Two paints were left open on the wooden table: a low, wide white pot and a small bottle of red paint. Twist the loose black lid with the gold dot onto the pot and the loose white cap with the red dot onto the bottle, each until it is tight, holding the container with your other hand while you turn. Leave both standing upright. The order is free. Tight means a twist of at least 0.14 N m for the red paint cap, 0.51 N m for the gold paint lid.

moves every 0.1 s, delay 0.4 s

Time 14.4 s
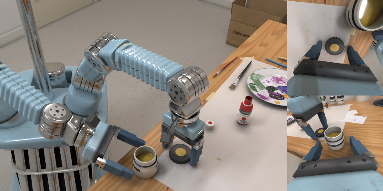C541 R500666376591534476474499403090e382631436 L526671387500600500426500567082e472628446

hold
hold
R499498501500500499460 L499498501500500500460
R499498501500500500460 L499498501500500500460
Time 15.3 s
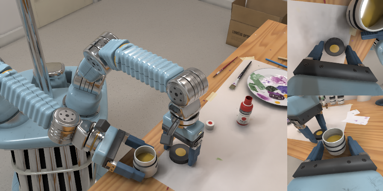C541 R504667375591534476474499403063e386633436 L526672387500600500426500567059e472628446

R502488507500499499500 L502484502500498500500
R504488515500498499500 L505474505500494500500
R506496522500498500500 L509468509500487500500
R507504521500498500500 L503468509500483500500
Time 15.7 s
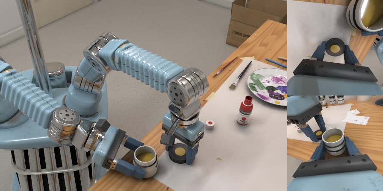C541 R504667375591534476474500403061e386633436 L526672387500600500425500567059e473628446

R504506513 L490471506500481500500
R500505503 L475475500500481500500
L466479496501481500500
L462485494501481500500
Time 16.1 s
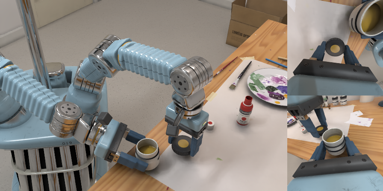C541 R506665382591534478476500403061e386631438 L529662389500600500418500557059e479632445

L461493491500482500500
L464500490500484500500
L472503491500487500500
L482503494500491500500
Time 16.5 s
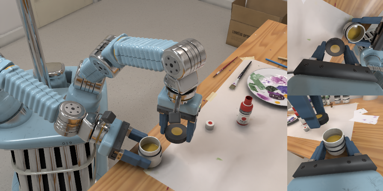C541 R507667383592534479477500403061e386632437 L519653389500600500406500533059e473629445

L491501497
hold
hold
hold
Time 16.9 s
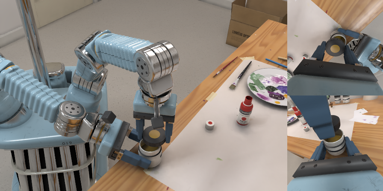C541 R507667383592534479477500403061e386632437 L506653384500600501401500512059e464626445

hold
L499499501
L500501500499500500500
L500502500
L500504500
L499504501
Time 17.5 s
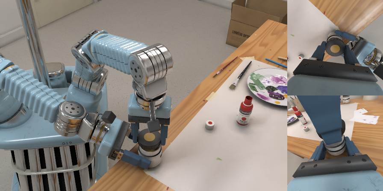C541 R507667383592534479477500403061e386632437 L505654384500600501401500511059e464626445

L499504501
L499504501
L499504501
L499498501
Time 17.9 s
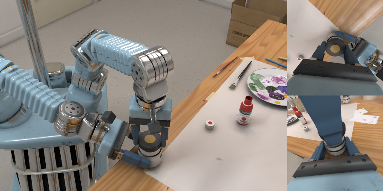C541 R507667383592534479477500403061e386632437 L505656383500600500401500510059e463625446

hold
hold
hold
hold
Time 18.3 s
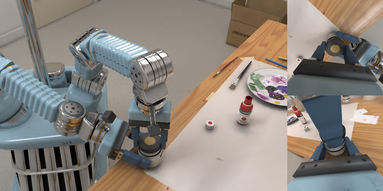C541 R507667383591534478477500403061e386632438 L505657384500600500401500511059e462625446

hold
hold
L499499501
hold
L500500501
hold
L500500501
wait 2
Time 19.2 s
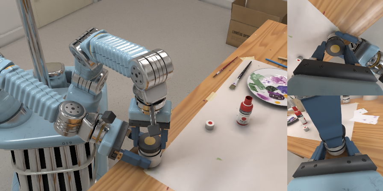C541 R507667383591534479477500403061e386632438 L505657384500600500401500511059e462625446

L500500500
L499500500
hold
L498500500
hold
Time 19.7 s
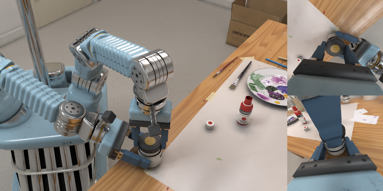C541 R507667383591534478477500403061e386632438 L505657384500600500401500510059e463625446

L498500501
hold
L499500501
hold
hold
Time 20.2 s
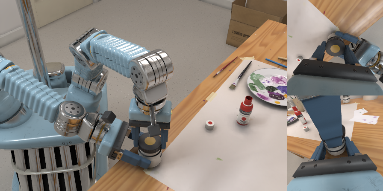C541 R507667383592534479477500403061e386632437 L505657384500600500401500511059e462625446

hold
L499499501
L499500500
L499501500
L499501501
L499501501
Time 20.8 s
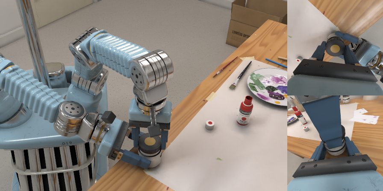C541 R507667383592534479477500403061e386632437 L505658384500600500401500510059e462624446

L499501501
L499501501
L499502500
hold
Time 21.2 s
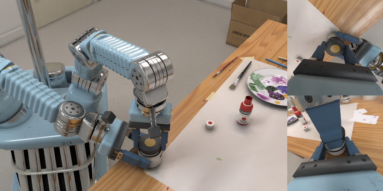C541 R507667383592534478477500403061e386632437 L505659384500600500401500510059e462624447

L499501500
L499501501
hold
L500501500
L499501499
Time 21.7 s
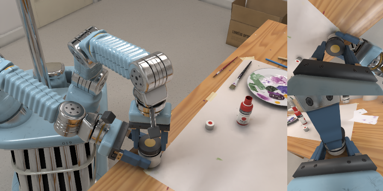C541 R507667383592534478477500403061e386632437 L505659384500600500401500510059e462624447

hold
L498501500
L498501501
L497501501
hold
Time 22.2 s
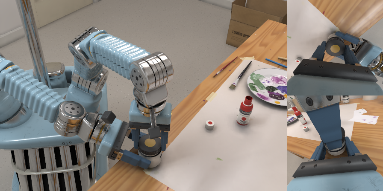C541 R507667383592534478477500403061e386632437 L505659384500600500401500511059e462624446

L498501501
L499501502
hold
hold
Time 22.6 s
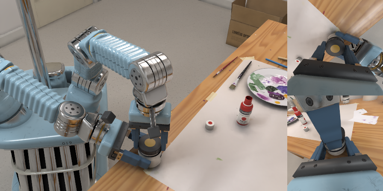C541 R507667383592533478477500403061e386632437 L505659384501600499401501510059e461624447

L500501502
L501501501
L501501500
L500501499
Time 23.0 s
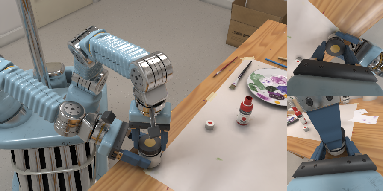C541 R507667383592534478477500403061e386632437 L505659384500600499401500511059e461624447

L500501499
L500501498
L499501497
L498501497
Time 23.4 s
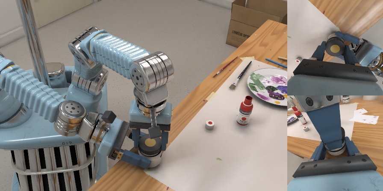C541 R507667383591534478477500403061e386632438 L506659384500600500401500511059e462624447

L497501498
hold
L496501499
L496501500
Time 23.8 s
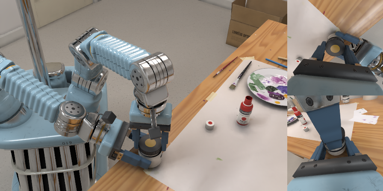C541 R507667383592534478477500403061e386632437 L506659383500600500401500511059e462625446

L495501500
L495500501
L496501502
L496501503
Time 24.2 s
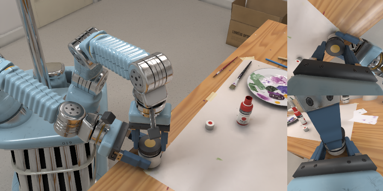C541 R507667383592533478477500403061e386632437 L505659383501600500401501510059e462624446

L497501504
hold
L498501503
L499501502
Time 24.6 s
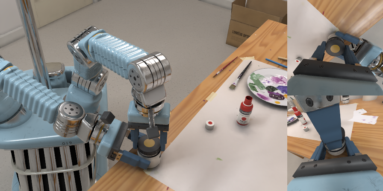C541 R507667383592533478477500403061e385632437 L505659384501600499401501510059e461623447

L500501501
L501501500
L501501499501499500500
hold
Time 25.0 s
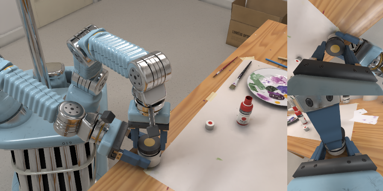C541 R507667383592534478477499403061e385632437 L505659384501600499401501510059e461623448

L500501500500499500500
hold
hold
L501501501
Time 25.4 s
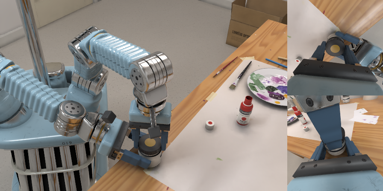C541 R507667383591534479477500403061e386632438 L505659384500600500400500510059e462624447

L502501500
hold
L503501500
L504501500
L505501499
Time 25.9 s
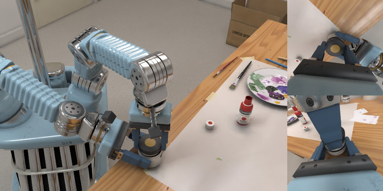C541 R507667383591534479477500403061e387632438 L505659384500600500400500510059e462624447

L503501500
L501501500
L499500501
L497498502500500500500
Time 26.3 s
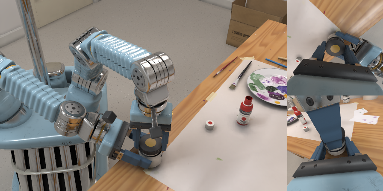C541 R507667383591534478477500403061e387632438 L506659384499600500400499510059e463625446

hold
L497499502500501500500
hold
L498501502
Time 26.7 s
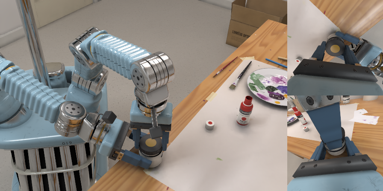C541 R507667383592533479477500403061e386632437 L506659384500600500400500510059e462624447

hold
hold
L498501501501499500500
L496501502
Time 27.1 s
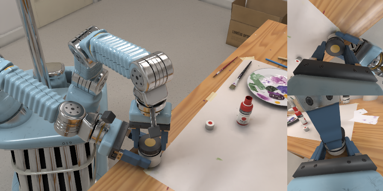C541 R507667383592533478477500403061e386632437 L505659384500600499401500510059e462624447

L496501503
L496501504
L497501503
L498501502
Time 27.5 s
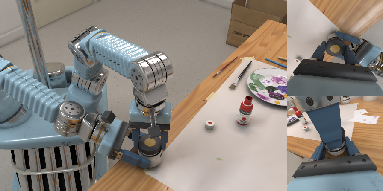C541 R507667383592533479478500403061e385632437 L505659384501600500400501510059e461623447

L499501500500500501500
L500500500
L501498499
hold
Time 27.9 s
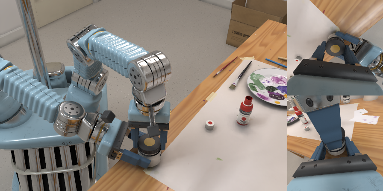C541 R507667384592534479478500403061e385632437 L505659384501600499400501509059e461623448

hold
L500500500
L500501500500501500500
L500502500
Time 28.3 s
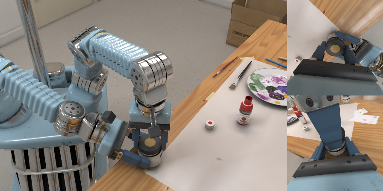C541 R507667383591534479477500403061e386632438 L505659384500600499400500510059e462624447

hold
L501501496
L501501495
L501501495
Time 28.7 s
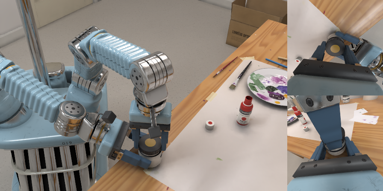C541 R507667383591534478477500403061e386632438 L506659384500600499401500510059e462624447

L500501497
L499500498
L498498500499501499500
L497498501
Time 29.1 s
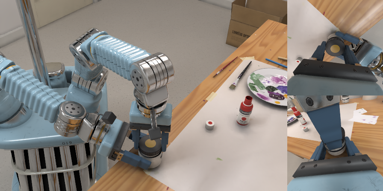C541 R507667382591534478477500403061e387632438 L506659383500600500401500511059e463625446

L497499503499501500500
L497500503
hold
hold
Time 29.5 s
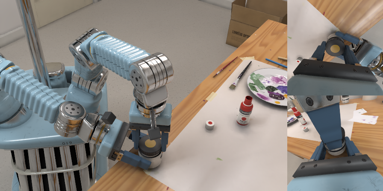C541 R507667383592534478477500403061e386632437 L505659383501600500401501511059e462624446

L498501501
L499501501500499500500
hold
L500501500
L499501500
L498501500
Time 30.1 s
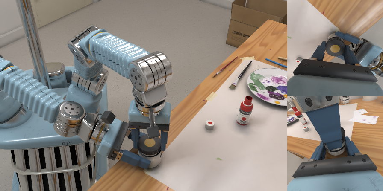C541 R507667383592533478477500403061e386632437 L505659384501600499401501511059e461623447

L497501500
L496501500
hold
L494501500
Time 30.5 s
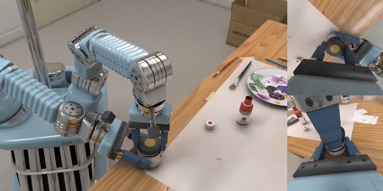C541 R507667383592534478477500403061e386632437 L505659384501600499401501511059e461623447

L493501500
L493501501
L494500501
L496499501
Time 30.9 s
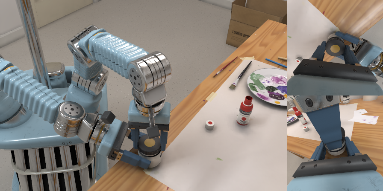C541 R507667383592533479477500403061e385632437 L505659384501600499401501511059e461623448

L498498500
L499497500
L500498500500501501500
L499500500
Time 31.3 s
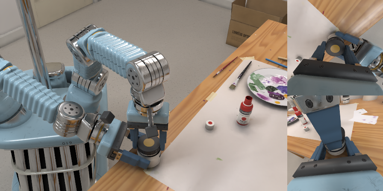C541 R506667383592533479477500403061e385632437 L505659384502600499401502510059e460623448

L499501500
L499503500
hold
L499502501
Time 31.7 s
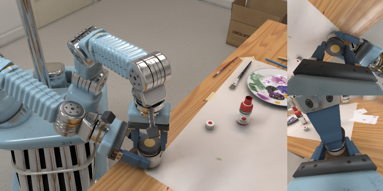C541 R507667383591534478477500403061e386632438 L505659384501600500401501511059e461624447

L499501501
hold
L499501501500499501500
hold
L498501502
hold
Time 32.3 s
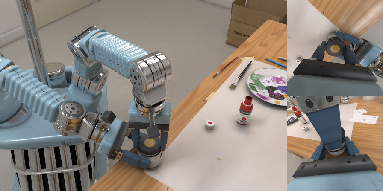C541 R507667383591534478477500403061e386632438 L505659384501600499401501511059e461623447

L497501502
L497501503
hold
L498501503
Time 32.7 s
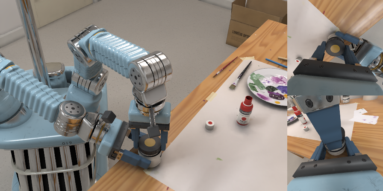C541 R507667383591534478477499403061e386632438 L505659384501600499401501510059e461623448

R500498499 L498501503
L498501504
L499501505
L500501504
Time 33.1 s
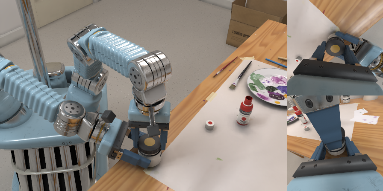C541 R507667384592534479478499403061e386632437 L505659384501600499401501510059e461623448

L500501502
L501501500501499501500
L501501499
hold
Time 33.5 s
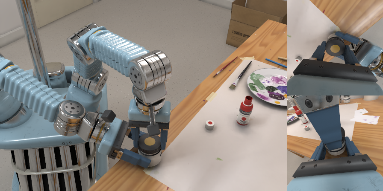C541 R507667384592534479478499402061e386632438 L505659385501600498401501510059e461622449

L500501499
L499501499500500500500
L499501500
hold
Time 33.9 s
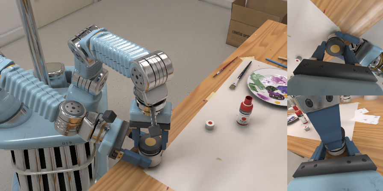C541 R507667384591535479478500402061e387632438 L506659384500600499400500510059e462623448

L500501501
L501501501
L502501502
L503501501
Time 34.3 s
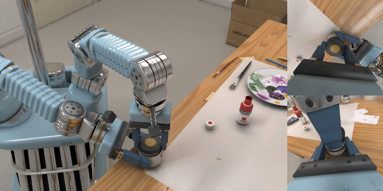C541 R507667383592534479478500403061e386632438 L506659384501600499401501510059e461623448

L504501501500500500500
hold
L505501501
L504500501
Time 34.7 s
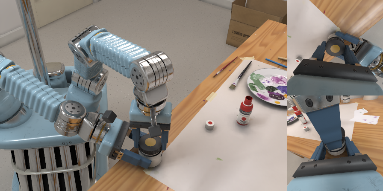C541 R507667383591534479477499403061e387632438 L506659384500600499401500510059e462623448

L502499501
L500498501
L498498501500499499500
L497500501
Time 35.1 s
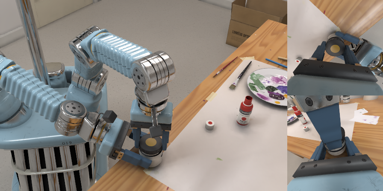C541 R508667383591534478477499403061e387632438 L506659384499600499401499510059e463624447

hold
L498501501
hold
L499502501500501500500
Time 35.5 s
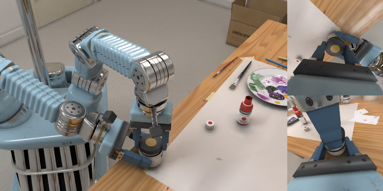C541 R507667383592534479478500403061e386632437 L506659384500600499400500510059e462623448

L499501500
hold
hold
L500501500
L500501499
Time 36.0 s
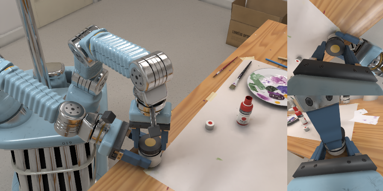C541 R507667383592533479477500403061e386632437 L505659384500600499401501510059e462623448

hold
L500501498
hold
L499501498
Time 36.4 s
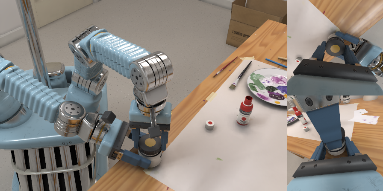C541 R507667383592534479477500403061e386632437 L506659384500600499401500510059e462624447

L499501497
hold
L498501498
L497501498
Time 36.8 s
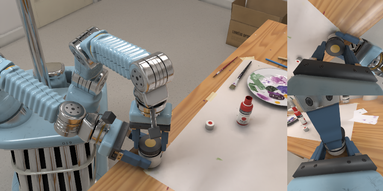C541 R507667383592534478477500403061e386632437 L506659383500600500401500511059e462624447

hold
L497500499
L496500500
L496501501
